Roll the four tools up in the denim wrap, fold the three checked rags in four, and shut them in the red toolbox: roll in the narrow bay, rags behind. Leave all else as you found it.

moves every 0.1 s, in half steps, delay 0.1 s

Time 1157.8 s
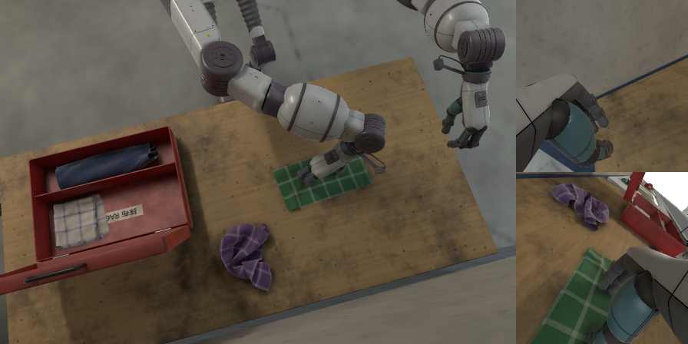C573 R545799341499600499405498470070t521513653i530603655m506603655e470731398 L631757357490598483470514594023t521464653i530421655m506421655e624763491

hold
hold
Rt501500500
R500504500
R500506500
R500508500
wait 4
Rt501503500i500497500m500497500
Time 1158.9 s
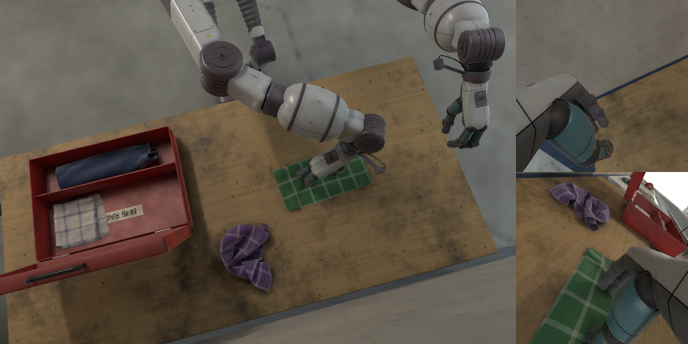C573 R545799341499600499405499470070t521513653i530603655m506603655e470731398 L631757357490598483470514594023t521464653i530421655m506421655e624763491

Rt500506500i500495500m500495500
hold
Ri500495500m500495500
Rt501505500i500495500m500495500
Ri500495500m500495500
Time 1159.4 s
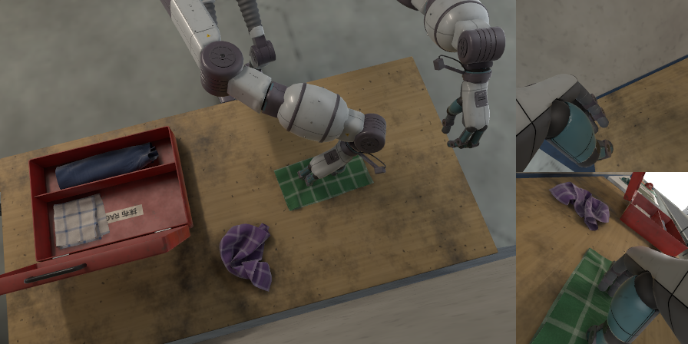C573 R545799342499600499405499470063t521515653i530598655m506599655e470731398 L631757357490598483470514594023t521464653i530421655m506421655e624763491

Rt501505500i500495500m500495500
Ri500495500m500495500
Rt500505500i500494500m500495500
Rt500505500i500495500m500495500
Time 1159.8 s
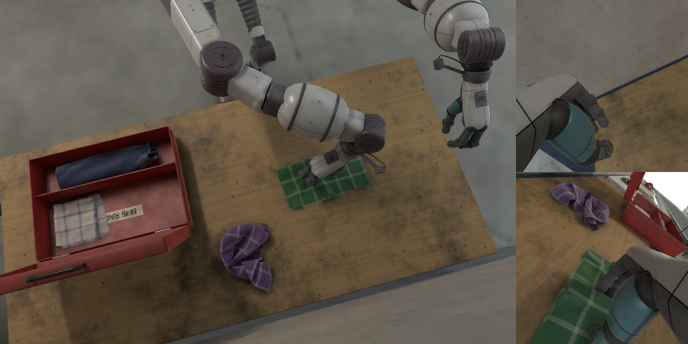C573 R545799342499600499405499470055t521518653i530593655m506593655e470731398 L631757357490598483470514594023t521464653i530421655m506421655e624763491

Ri500494500m500495500
R500506500t501505500i500494500m500495500
Rt501505500i500494500m500495500
Rt501505500i500494500m500495500
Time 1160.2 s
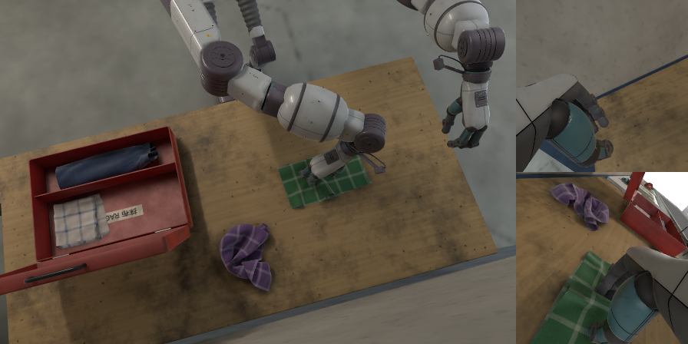C573 R545799341499600499405499470045t521521653i530587655m506587655e470731398 L631757357490598483470514594023t521464653i530421655m506421655e624763490

R500508500t500505500i500494500m500495500
Rt500505500i500494500m500495500
Rt500505500i500493500m500495500
Rt500506500i500493500m500495500
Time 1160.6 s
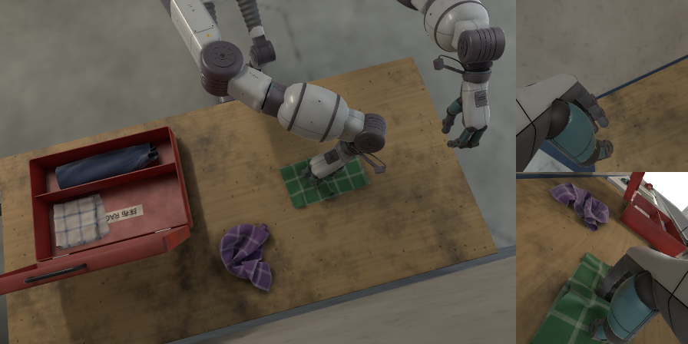C573 R545799342499600499405498470035t521525653i530581655m506581655e470731398 L631757357490598483470514594023t521464653i530421655m506421655e624763490

R501508498502500501500t500506500i500493499m500495500
Rt501506500i500492499m500495500
Rt501506500i500493500m500495500
Rt501506500i500495500m500495500
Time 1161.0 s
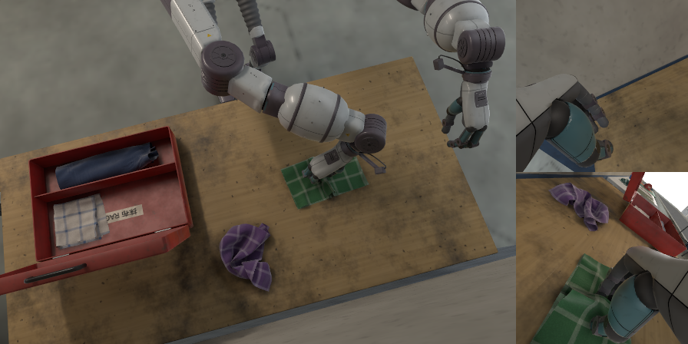C573 R545799341498600499405498470023t520530653i530573655m506574655e471731398 L631757357490598483470514594023t521464653i530421655m506421655e624763491

Rt501507500i500494500m500494500
R500506500t500506500i500493500m500494500
Rt500506500i500493500m500494500
R502508501t500507500i500494499m500494500
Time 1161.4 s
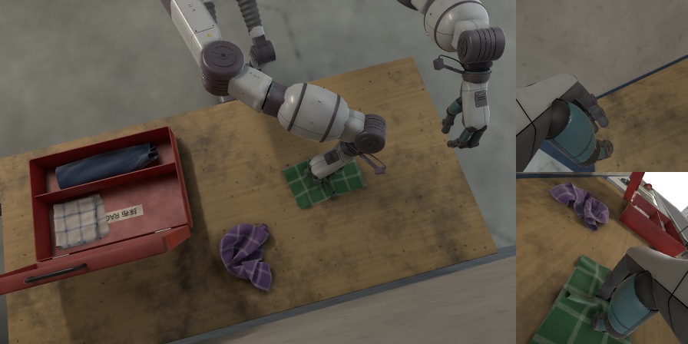C573 R545799341498600499405498470010t521537654i530566655m506568655e470731398 L631757357490598483470514594023t521464653i530421655m506421655e624763490

Rt500507500m500494500
Rt501506499i500495499m500498499
Rt502518495i499488496m500494497
R500508500t503530489i499481491m501490494
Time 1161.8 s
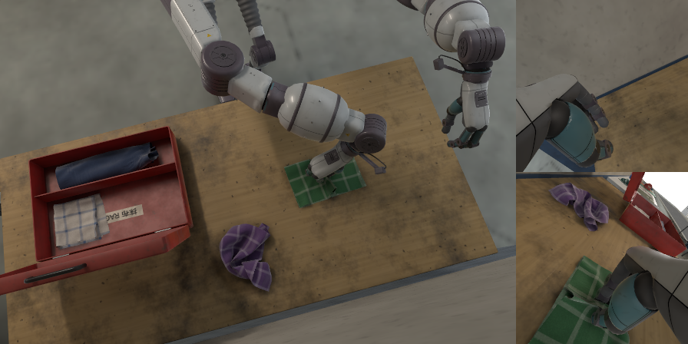C573 R545799341498600499405498470003t521539654i530562655m506563655e470731398 L631757357490598483470514594023t521464653i530421655m506421655e624763491

Rt504536486i498477490m501488494
hold
Rt506533487
hold
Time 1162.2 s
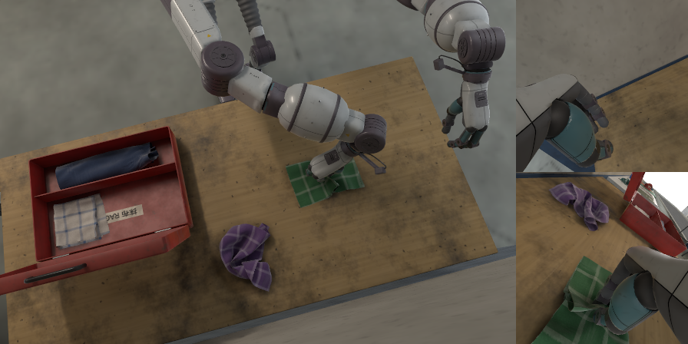C573 R545799341498600500405498470000t519542654i530560654m506561654e470731398 L631757357490598483470514594023t521464653i530421655m506421655e624763491

R500508500
hold
hold
Rt505534487
hold
hold
hold
hold
hold
hold
hold
R500506500
hold
R500508500
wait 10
R500502500
hold
R500498500
R500492500
R500486500
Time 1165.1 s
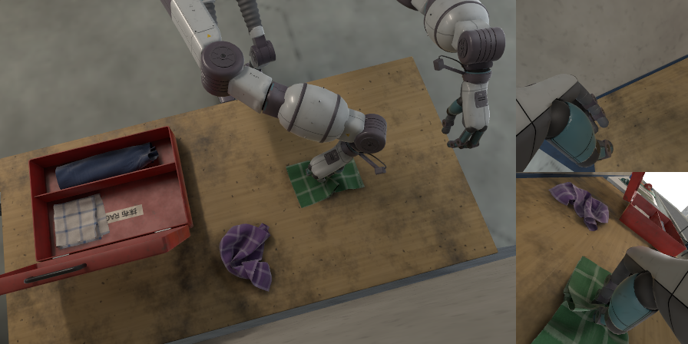C573 R545799342498600500405498470000t520542653i531559654m506561654e470731398 L631757357490598483470514594023t521464653i530421655m506421655e624763490

R501482498
R500480500
R500480500
R500478500
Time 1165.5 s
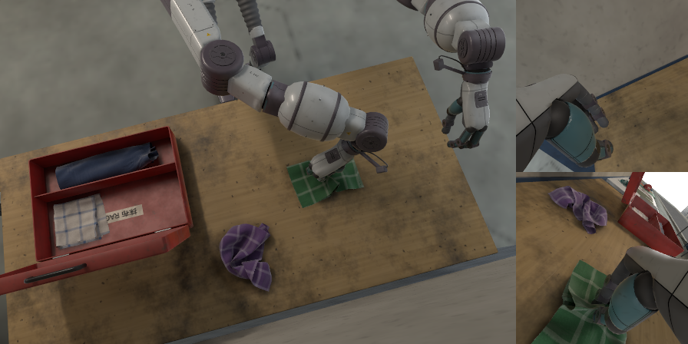C573 R545796341498600500405498470000t520543653i531559654m506561654e470730398 L631757357490598483470514594023t521464653i530421655m506421655e624763490

R500474500
R500468500
R500462500e502474501
R500460500e501466503
